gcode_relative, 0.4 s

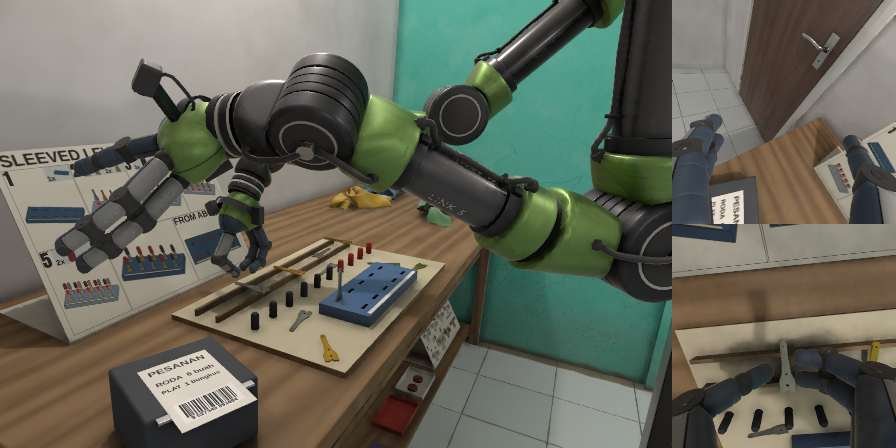R 620 118 44, 0 0 -100, 0 -100 0, 19, tips 0 -19 129, 12 18 131, -12 17 130. L 509 474 260, 65 57 -50, 75 -58 32, 126, tips 0 75 145, 12 -74 147, -12 -74 147. Base. Camera 109 739 364, 44 -86 -27, -88 -47 4

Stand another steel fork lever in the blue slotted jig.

T1 G91 G1 X-0.3 Y0.1 Z-14.1 A-0.1 B0.2 C0.5 S18.8
